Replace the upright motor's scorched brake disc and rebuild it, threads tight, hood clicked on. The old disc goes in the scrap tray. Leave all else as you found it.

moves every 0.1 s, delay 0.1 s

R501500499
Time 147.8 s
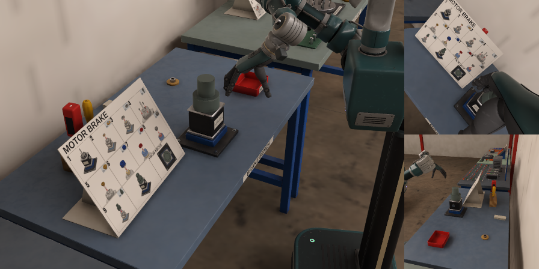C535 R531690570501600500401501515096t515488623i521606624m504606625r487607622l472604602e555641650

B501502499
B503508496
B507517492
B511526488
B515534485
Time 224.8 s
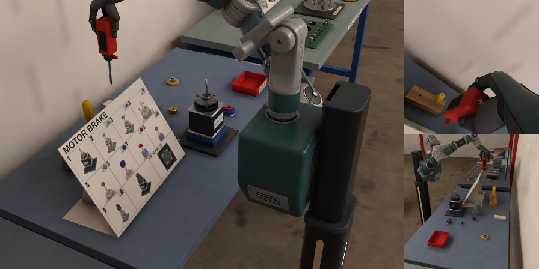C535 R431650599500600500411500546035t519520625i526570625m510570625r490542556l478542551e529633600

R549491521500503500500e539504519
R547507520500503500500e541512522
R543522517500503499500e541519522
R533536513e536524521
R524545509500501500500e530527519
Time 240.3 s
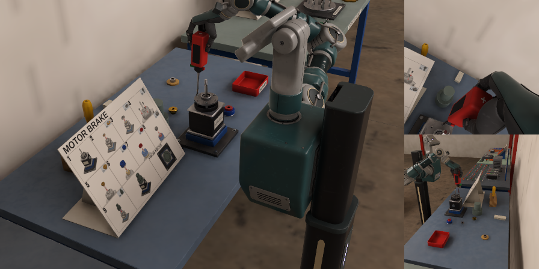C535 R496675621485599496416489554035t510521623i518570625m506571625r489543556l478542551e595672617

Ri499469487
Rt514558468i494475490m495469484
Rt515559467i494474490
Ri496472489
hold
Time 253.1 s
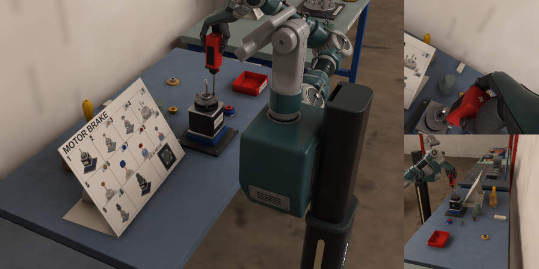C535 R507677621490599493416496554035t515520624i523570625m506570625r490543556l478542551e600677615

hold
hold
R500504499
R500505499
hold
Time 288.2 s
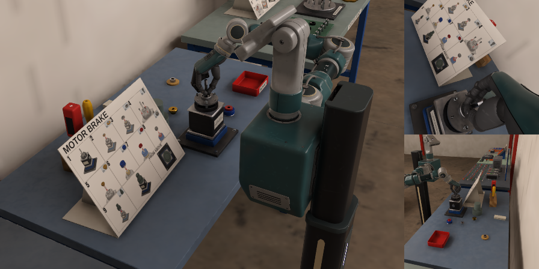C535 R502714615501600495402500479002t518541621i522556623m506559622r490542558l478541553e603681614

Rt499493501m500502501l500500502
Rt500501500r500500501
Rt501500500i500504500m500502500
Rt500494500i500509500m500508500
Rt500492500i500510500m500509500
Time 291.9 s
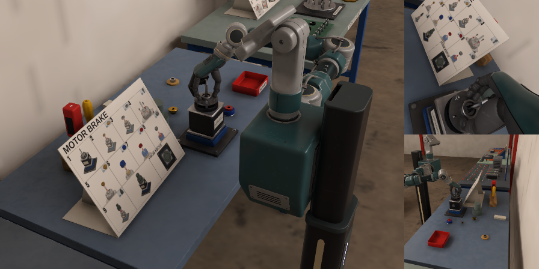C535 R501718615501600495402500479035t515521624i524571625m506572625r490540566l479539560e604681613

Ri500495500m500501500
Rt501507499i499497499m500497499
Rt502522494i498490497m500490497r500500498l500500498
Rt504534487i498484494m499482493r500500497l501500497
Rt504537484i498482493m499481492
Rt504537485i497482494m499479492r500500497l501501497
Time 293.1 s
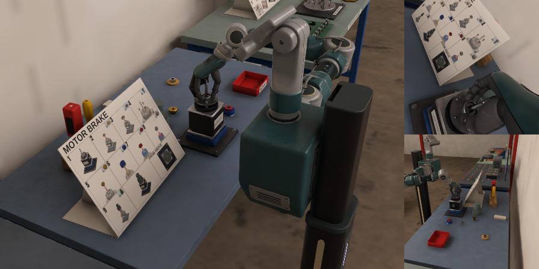C535 R501718615501600495402500478025t516526624i524563625m506569625r490540559l479540554e604681613

R500497500t500529489i498488496
R500495500t500528490m499484494r499501499l500501499
R500494500t499527490i498489496l500501499
R500493499t499526491m499484494
R500493499t499525492i498490497r500501499
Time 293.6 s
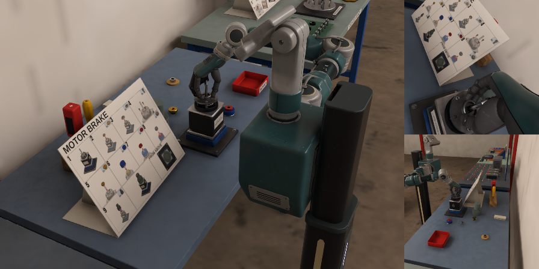C535 R501717615502600495402500479025t516526624i524564625m506569625r490541557l478541552e603681613

R500492500t499525491
R500491500r500501499
R500490500
Rt502514495i499494498m500494498
Rt500504500i500498500m500496500r500501498l500501498
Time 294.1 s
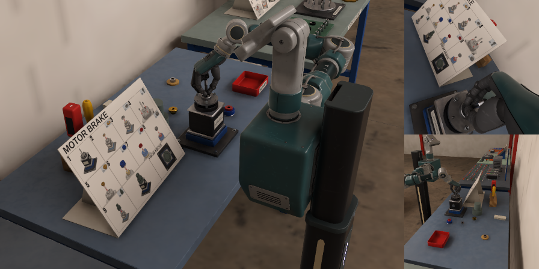C535 R502714615502600495402500479000t516541620i522554622m506559622r490542556l478542551e603681614

Rt499496503i501503502m500500502
Rt498492503i501506503m500502502l500501499
Rt498495501i501504501r500500501l500500501
Rt500501499i500499499m500500499r500500501
Rt501501499i500500499m500502499r500498502
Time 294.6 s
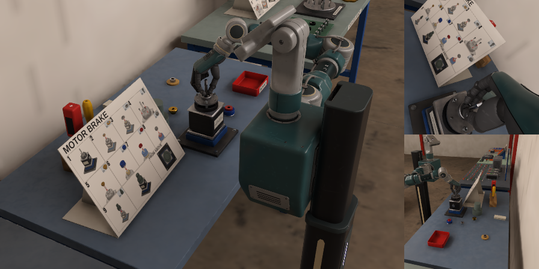C535 R501714615501600495402500479009t516535623i523558624m506560624r490543554l478543550e603681614

Rt500494501i500507501m500507501r500497503l501497503
Rt499483502i500516502m500514502r500498506l501496504
Ri500515502r500499504l501499504
Rm500508501r500500507l501500503
Ri501504500m500503500r500500505l500500502
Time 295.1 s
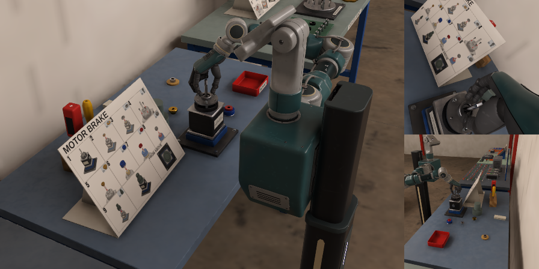C535 R501714615501600495402500479033t515523624i523570625m506572625r490540560l478539554e603681614

Rl500500503
Ri500501500r500500502
Ri500501500l500500502
R500497499
R500496499l500500501
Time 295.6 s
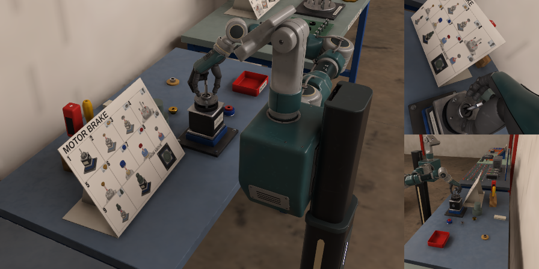C535 R501714615501600495402500479040t515519624i524574625m506575625r490540566l478540558e603681614

hold
R500498498l501500501
hold
hold
hold
R501501499500497500500t501506500i500497500m500497500r500500499
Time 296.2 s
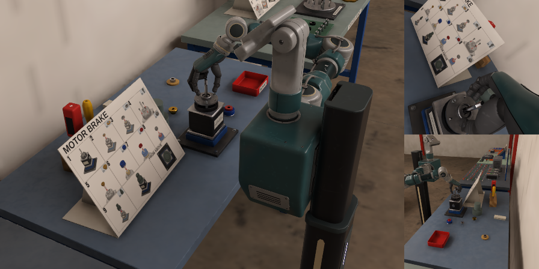C535 R501713615501600495402500479040t515519624i524575625m506575625r490540566l479540559e603681614

R501502499500494500500t500501500i500498500m500499500r499500500
R501504499500494500500t501508499i499496499m500496499r500500499l500500499
R501504498500495500500t500498500i500501500m500501500r500500501l500499500
R501505498i500501500m500501500
R500505498l500500501
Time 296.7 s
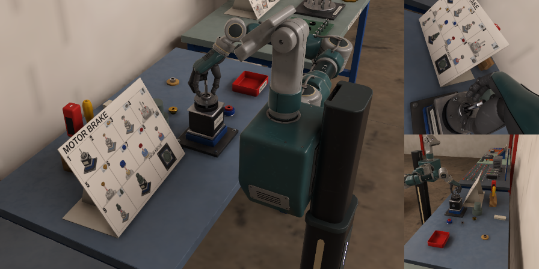C535 R501714615502600495404500471032t516524624i523572625m506572625r490540566l479539559e602681614

R500505499
R500505499
R501505499r500500499
R501505499
R500505498
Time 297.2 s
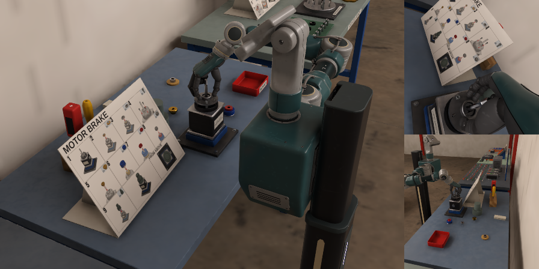C535 R501717615502600495405500470038t515520624i524573625m506573625r490540567l479539560e602681614

R500505498
R500499499m500500501
hold
hold
R501500498
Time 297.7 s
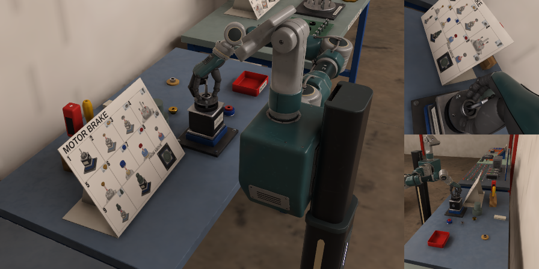C535 R501718616502600495405500470038t515520624i524573625m506573625r490540566l479539560e602681614

hold
hold
R500500498502500501500t500502500m500498500
R500500499504500501500t501511498i500496499m500494498r500500498l500500498
R499500499504500501500t501520496i499491499m500490497r500500497
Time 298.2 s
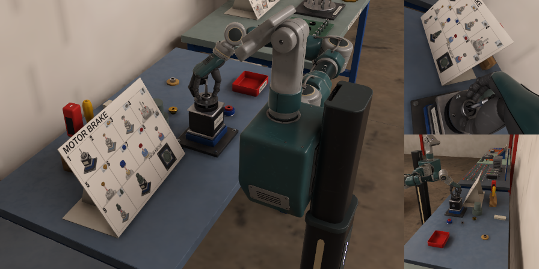C535 R501718615501600496405500470037t515521624i524573625m506573625r490540566l479539560e603681614

R499500500503500501500t501520495i499490498m500490497r500500497l501500497
R499500500502500501500t500510498i500497500m500494499r500500497
Rt499506499i499500500m500496499r500500497l501501497
Rt499504499i500501500m500498499r500500497
Rt499502499i500502500r500500497l500500498
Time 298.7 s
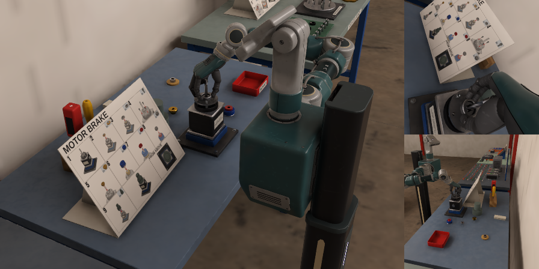C535 R501718616500600500405500470029t516525624i523568625m507570625r490540562l479540556e603681614

Rt499504499i500501500r500501498l500501498
Rt499513497i500495499m499493498
R499501499t500524493i499489498m499488496r500502499
Rt501528491i499488497m499486495l500500499
Rt501529490i499488497m500485495r499501498l500500498
Rt501529490r499501498l500501498
hold
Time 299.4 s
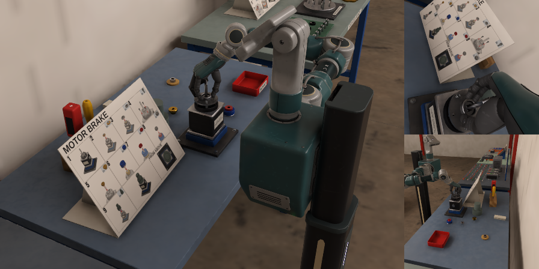C535 R501718616500600500405500470028t516525624i524567624m506569625r490542557l478541552e603681614

Ri498489497r500501499
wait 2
R500499499
R500496499
R500494499
R500491499t500526491i498490497m499486495
R500491498t501529490i498489497m499484494
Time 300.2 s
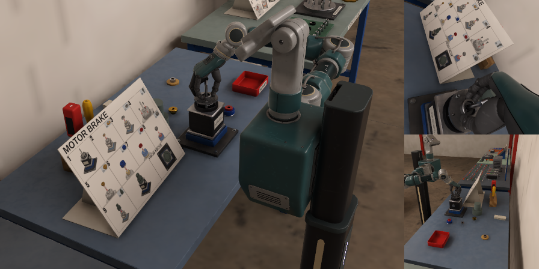C535 R501717616500600500405500470027t516526624i524567625m507570625r490543556l478542551e603681614

R500491499
R500489499
R500491499t502524491i499491498m499484494
Rt501516494i500494499m500493499
Rt499508498i500498500m500496500r500501498l500501498
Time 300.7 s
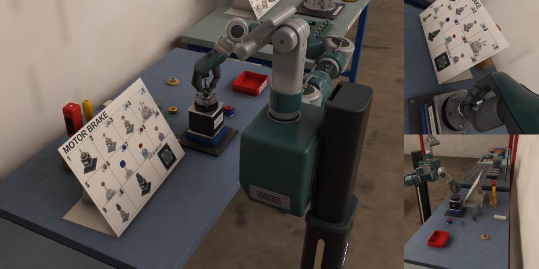C535 R502713616500600500404500470000t518542620i522556622m505558621r490543556l478542551e603681614

Rt498500500i501504501m501500501
Rt497495502i501507503m500503502
R500500499t497494502m500504502r500500501l500499501
R501500499t498499501i500501501m500501501r500499503l501498503
Rt500499500i500501500m500501500
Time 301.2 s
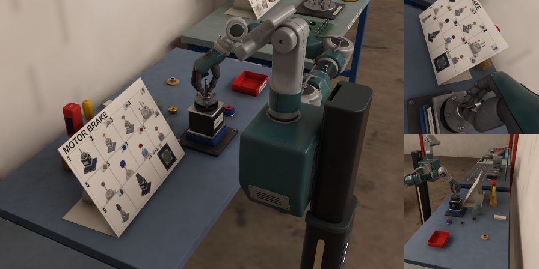C535 R501713616500600500405500470010t515536623i523561625m506560624r490543555l478542550e603681614

Rm500502500r500499503l501499502
Rt500499500
R500499498t500495501i500504501m500505501r500499502l501500502
R499498498t499485502i500513501m500513501r500498503l501498503
R498498498t499478502i500519501m500519501r500498504l500499505
R499499498t500480500i500517499m500517500r500498504
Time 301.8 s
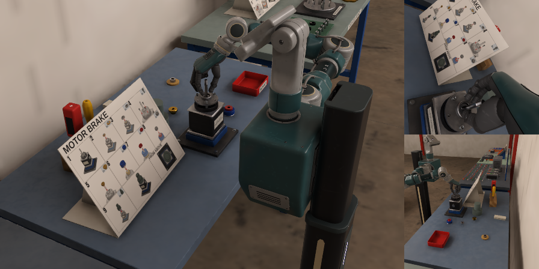C535 R501713616500600500405500470021t515530624i523566626m506566625r490541560l479540554e603681614

Rr500499503l500500503
Ri500504500r500500502
Rt500498500r500500502l500500501
Rl500500501
Rr500501501
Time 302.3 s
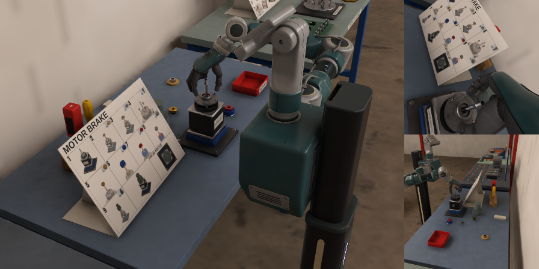C535 R501713616500600500405500470058t515510624i523584626m506583625r490539565l479539559e603681614

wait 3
R500495499500502500500
R500489499500506500500
R500482499501510500500
R500478500501513500500
R499479500500514500500
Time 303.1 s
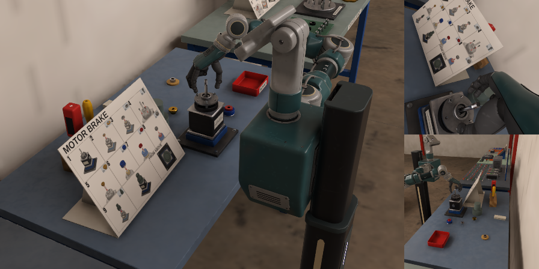C535 R501709616500600500402500478058t515510624i523583626m506583625r490540566l479539559e603680614

R499482499500516500500
R500486499500516500500
R501488498500514500500
R500491498500511500500
R500494498500508500500
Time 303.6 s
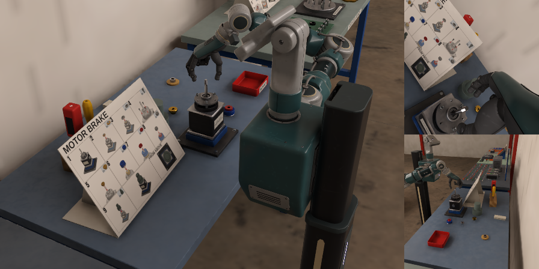C535 R501700617500600501400500505058t515510624i523583626m506583625r490540566l479539559e602680614

R500497499
hold
hold
hold
R501500498500497500500t500505500i500497500m500496500
